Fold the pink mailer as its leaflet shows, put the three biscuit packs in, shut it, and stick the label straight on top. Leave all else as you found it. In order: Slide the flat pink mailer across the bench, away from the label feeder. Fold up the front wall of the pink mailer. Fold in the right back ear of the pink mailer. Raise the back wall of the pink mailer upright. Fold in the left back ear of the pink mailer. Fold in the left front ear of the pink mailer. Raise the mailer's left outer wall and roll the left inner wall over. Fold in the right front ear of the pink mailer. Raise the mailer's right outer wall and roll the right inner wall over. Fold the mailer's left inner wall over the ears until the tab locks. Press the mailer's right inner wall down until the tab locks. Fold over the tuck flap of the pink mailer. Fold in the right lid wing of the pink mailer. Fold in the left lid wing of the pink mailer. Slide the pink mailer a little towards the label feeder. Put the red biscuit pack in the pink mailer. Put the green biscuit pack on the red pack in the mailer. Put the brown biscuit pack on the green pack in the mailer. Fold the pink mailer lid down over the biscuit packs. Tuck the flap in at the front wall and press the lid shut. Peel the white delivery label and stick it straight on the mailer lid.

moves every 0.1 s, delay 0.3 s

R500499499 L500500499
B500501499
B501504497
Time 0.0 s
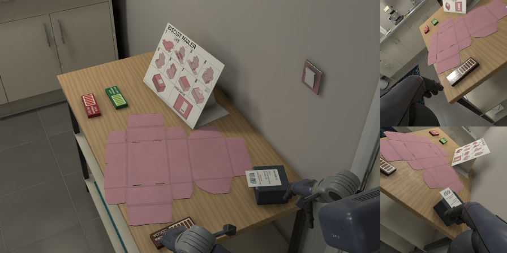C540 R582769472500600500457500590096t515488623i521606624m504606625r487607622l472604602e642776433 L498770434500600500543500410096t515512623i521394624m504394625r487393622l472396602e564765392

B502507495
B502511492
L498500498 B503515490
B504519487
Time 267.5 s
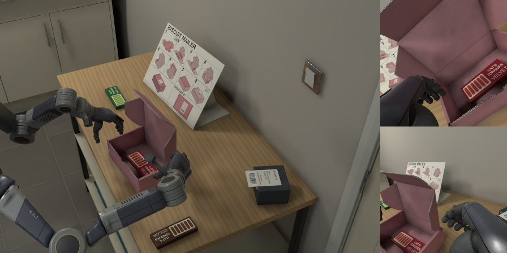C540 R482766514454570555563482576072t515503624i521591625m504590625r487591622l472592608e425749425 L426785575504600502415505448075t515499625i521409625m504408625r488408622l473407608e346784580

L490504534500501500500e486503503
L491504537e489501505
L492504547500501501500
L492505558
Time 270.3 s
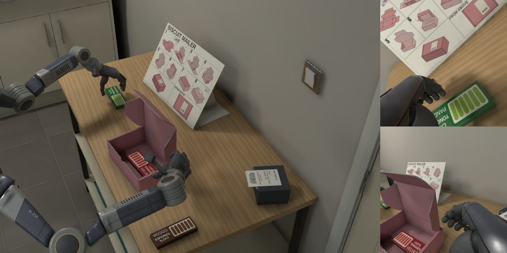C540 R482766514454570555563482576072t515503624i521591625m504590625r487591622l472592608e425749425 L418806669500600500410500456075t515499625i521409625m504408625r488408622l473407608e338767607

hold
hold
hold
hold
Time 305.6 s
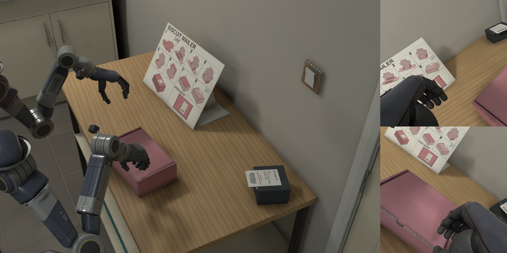C540 R452782531488598513573500569020t515529624i521565625m504565625r488566622l472568609e429773440 L432765605522597488406518471050t515486624i521420625m504421626r487420621l472418609e357785591

hold
L500500499
hold
L499500499
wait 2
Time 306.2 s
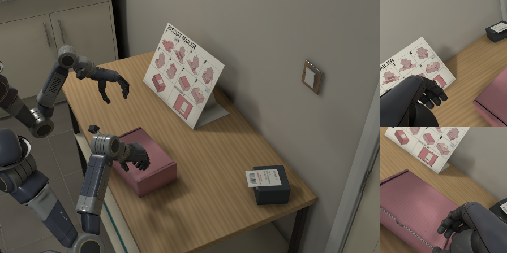C540 R452782531488598513573500569022t515528625i521565626m504565625r488566622l472568609e429773440 L432765605522597488406518471050t515486624i521420625m504421626r487420621l472418609e357785591

hold
B500500506
B499500520
B499500538
L498500500500500500500 B499501551
B498501558
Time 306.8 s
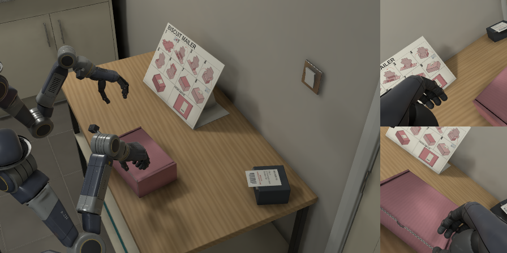C540 R452782532488598513572500570022t515528625i521565626m504565625r488566622l472568609e430773441 L431766606522597489406518469050t515486624i521420625m504421626r487420621l472418609e356785591

B498501558
B498501550
B499500535
B499500517
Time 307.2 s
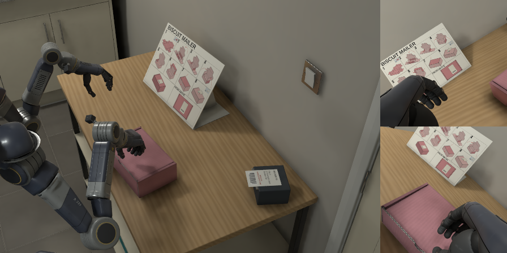C540 R445782550486598510560500580022t515528625i521565626m504565625r488566622l472568609e437773454 L413766619523597492412517455050t515486624i521420625m504421626r487420621l472418609e343786592

hold
hold
hold
hold
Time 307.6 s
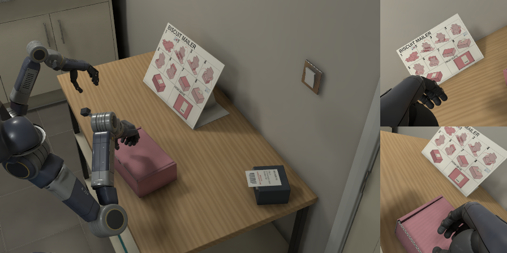C540 R440782558485599509552500585022t515528625i521565626m504565625r488566622l472568609e442773465 L402766624524597494417518447050t515486624i521420625m504421626r487420621l472418609e333786592

R515499494501504497500
R533498488502509494500
R547497482503512491500
R556496479504514489500e491501480
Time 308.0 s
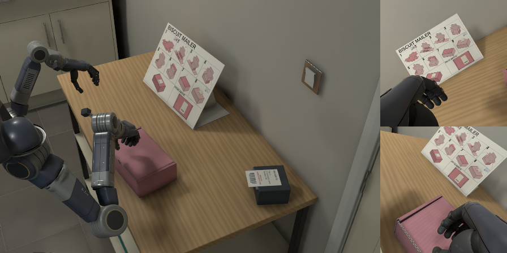C540 R441782558486599509553499585022t515528625i521565626m504565625r488566622l472568609e441773465 L402766624524597494417517447050t515486624i521420625m504421626r487420621l472418609e333786592

R559497479504515489500e491501482
R559497480504515488500e491502487
R558497480504515488500e492502490
R559497479504515488500e494502494
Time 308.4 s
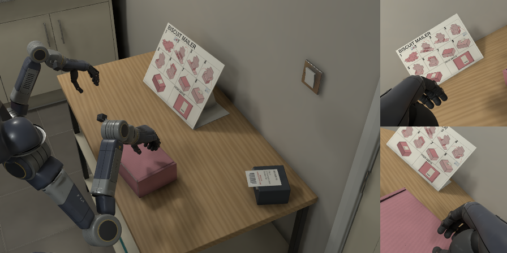C540 R464780550502599516568487573022t515528625i521565626m504566625r488566622l472568609e438774457 L402766624524597494417517448050t515486624i521420625m504421626r487420621l472418609e333786592

R559497479504515488500e496502497
R559497480504515488500e499502501
R559496481504515488500e501501504
R559496481505515488500e504500507
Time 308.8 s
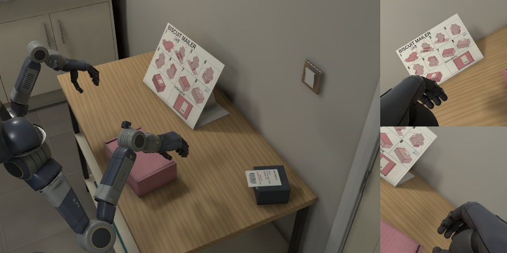C540 R491779542523596519579471554022t515528625i521565626m504566625r488566622l472568609e435775453 L402766624524597494417517447050t515486624i521420625m504421626r487420621l472418609e333786592

R559497481505516488500e506499510
R556497482504515488500
R545497485503512490500
R532498490502508493500
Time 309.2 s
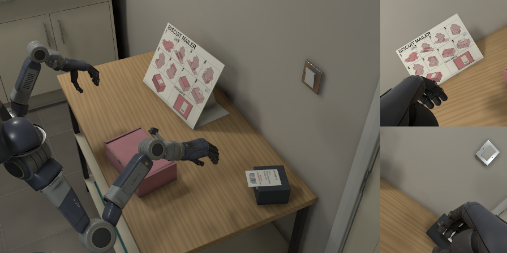C540 R519778533543589517582454533022t515528625i521565626m504566625r488566622l472568609e435775454 L402766624524597494417517447050t515486624i521420625m504421626r487420621l472418609e333786592

R516498496502505496500
R504498499
R499499500
hold
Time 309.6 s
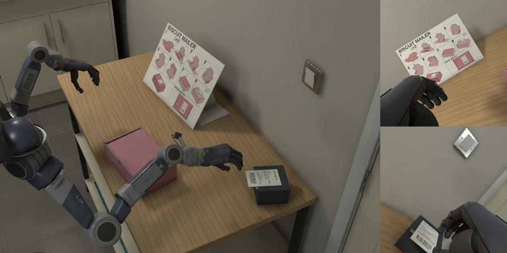C540 R538777527555582512580443519022t515528625i521565626m504566625r488566622l472568609e438774458 L402766624524597494417517448050t515486624i521420625m504421626r487420621l472418609e333785592

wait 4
R499498500
hold
R499499500
hold
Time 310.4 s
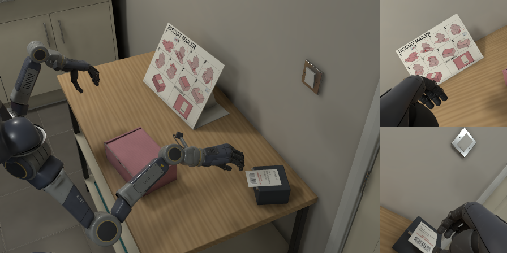C540 R538777527556582512580443517022t515528625i521565626m504566625r488566622l472568609e438774459 L402766624524597494417517448050t515486624i521420625m504421626r487420621l472418609e333785592

R499503500500500497500
R500509500501500493500
R502516500503500489500
R503521500504501485500
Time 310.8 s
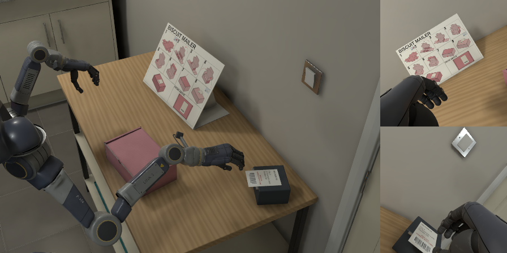C540 R538777527557582512580442517022t515528625i521565626m504566625r488566622l472568609e439774460 L402766624524597494417517448050t515486624i521420625m504421626r487420621l472418609e333785592

R502522501503501484500e473522518
R500519501502500487500e478516517
R500516500502500490500e484511515
R501516500502500490500e491507512
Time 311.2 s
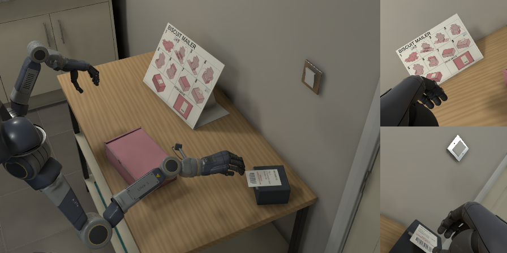C540 R540785528570570515568428514022t515528625i521565626m504566625r488566622l472568609e430782463 L402766624524597494417517448050t515486624i521420625m504421626r487420621l472418609e333785592

R506517502502500490500
R512517504502500490500
R518509504502500493500
R521503505501499497500
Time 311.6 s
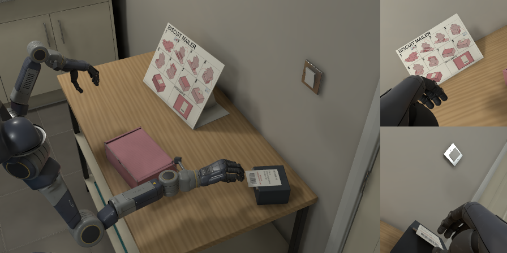C540 R542792528580557516556418511022t515528625i521565626m504566625r488566622l472568609e422787469 L402766624524597494417517447050t515486624i521420625m504421626r487420621l472418609e333786592

R519500504
R513499502
R505498500
R500498500
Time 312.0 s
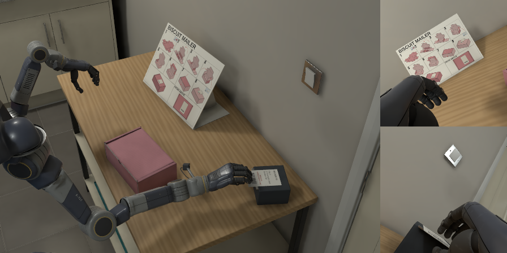C540 R550796530585550518549413510022t515528625i521565626m504566625r488566622l472568609e432782470 L402766624524597494417517447050t515486624i521420625m504421626r487420621l472418609e333786592

hold
hold
Rt500504500i500496500m500497500r500496500l500496500
Rt500506500i500494500m500495500r500495500l500495500
Ri500494500m500495500r500495500l500494500
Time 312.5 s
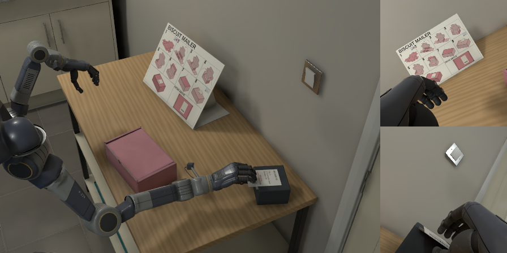C540 R553796531585550518549413510022t515528625i521565626m504566625r488566622l472568609e435780472 L402766624524597494417517448050t515486624i521420625m504421626r487420621l472418609e333786592

Rt500505500i500493500m500495500r500495500l500494500
Rt500505500i500494500m500495500r500495500l500494500
Rt500505500i500493500m500495500r500495500l500494500
Rt500505500m500495500r500495500l501494500
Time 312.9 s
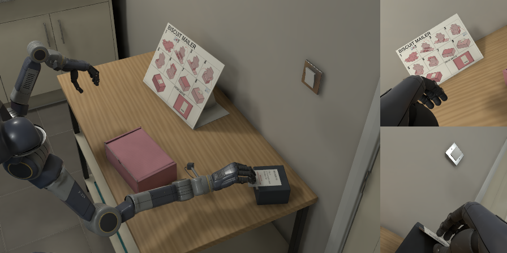C540 R553796531585550518549413510011t515534625i521559626m504560625r487560622l472562609e435780472 L402766624524597494417517448050t515486624i521420625m504421626r487420621l472418609e333786592

Rt500502500i500498499m500495500r500495500
Rt500504498i500494498m500500499r500492500l500494500
Rt501511496i499492497m500499499
Rt502518493i499491496m500498498r500497499
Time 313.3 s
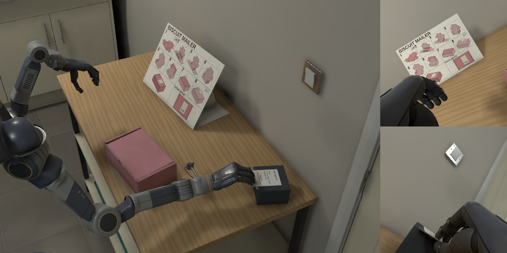C540 R553796531585550518549413510001t515538625i521554627m504554626r487554622l472554610e435780472 L402766624524597494417517448050t515486624i521420625m504421626r487420621l472418609e333786592

Rt502520492i499491496m500497498r501496498
R499501500500500500500t502519493
hold
Rm500499500
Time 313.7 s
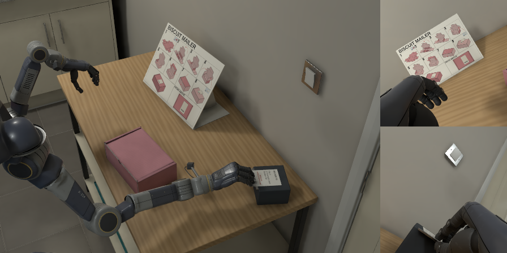C540 R553796531585550518549413510000t515539624i521551626m504552624r487550622l472549610e436780472 L402766624524597494417517448050t515486624i521420625m504421626r487420621l472418609e333786592

hold
hold
R499496499
R499488499
R499480500
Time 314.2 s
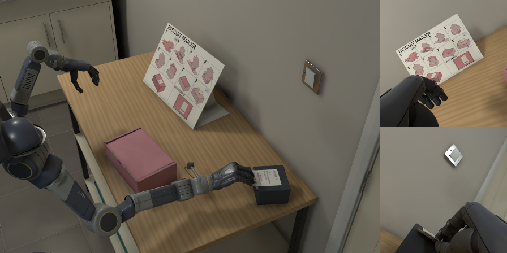C540 R553795531585549518548413510000t515539624i521551626m504552624r487549622l472549610e436780472 L402766624524597494417517448050t515486624i521420625m504421626r487420621l472418609e333786592

R498474500
R498472499
R498472499t502516494m501496498
R499473500
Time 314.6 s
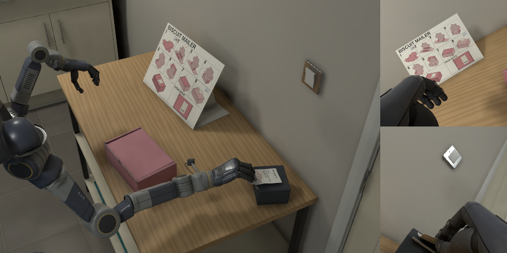C540 R553790531585550518549413510000t515540624i521549625m504553624r488546621l472549610e435780471 L402766624524597494417517448050t515486624i521420625m504421626r487420621l472418609e333786592

R499474501
R499473500
R498474500
R498479500
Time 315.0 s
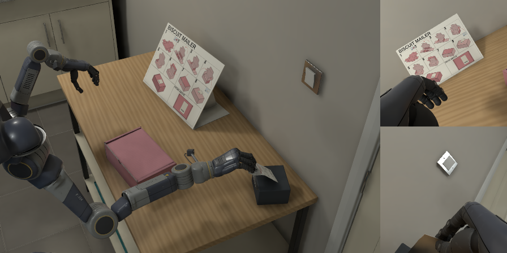C540 R553778531585550518549413510000t514540624i521549625m504553624r488546621l472549610e433781472 L402766624524597494417517447050t515486624i521420625m504421626r487420621l472418609e333786592

R499486500
R499492499t503516494i500494498m500495498
hold
hold
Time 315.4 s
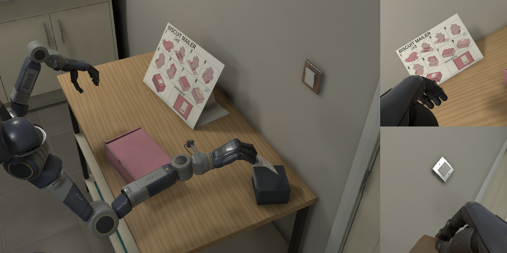C540 R553769531585550518549413510000t514540624i521549625m505553624r488546621l472549610e434781473 L402766624524597494417517448050t515486624i521420625m504421626r487420621l472418609e333786592

hold
hold
hold
R499498499
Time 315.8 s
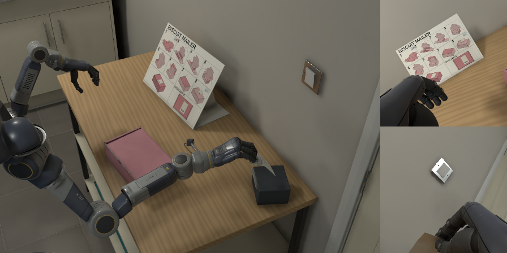C540 R553768531585550518549413510000t515541624i522550626m504553624r488546621l472549610e434781473 L402766624524597494417517448050t515486624i521420625m504421626r487420621l472418609e333786592

hold
R499498499
R499499499i499492497m500495497
hold
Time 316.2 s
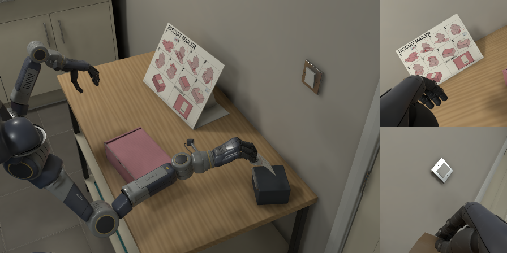C540 R553767531585550518549413510000t515541624i522550626m504553624r488546621l472549610e434781473 L402766624524597494417517448050t515486624i521420625m504421626r487420621l472418609e333786592

B499500500
B491503500
B477508500
B465511500
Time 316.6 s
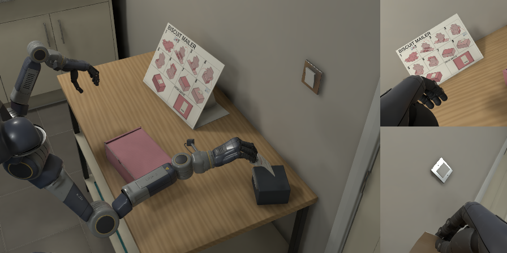C540 R553767531585550518549413510000t515541624i522551626m504553624r488546621l472549610e434781473 L402766624524597494417517448050t515486624i521420625m504421626r487420621l472418609e333786592

Rt503514495i498491496m500495497 B463512500
B472509499
B487504499
hold
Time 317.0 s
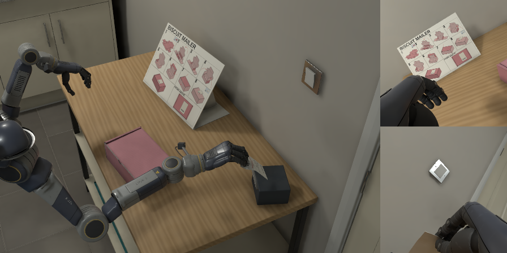C540 R542768526585550518549413510000t515541624i522551626m504553624r488546621l472549610e425781469 L392766620524597494417517448050t515486624i521420625m504421626r487420621l472418609e324786588

hold
hold
hold
hold
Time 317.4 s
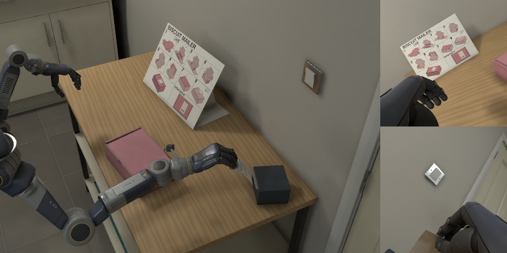C540 R537767524585550518549413510000t515542624i521552626m504552624r488546621l472549610e419780466 L387766617524597494417518448050t515486624i521420625m504421626r487420621l472418609e317786585

hold
hold
hold
hold
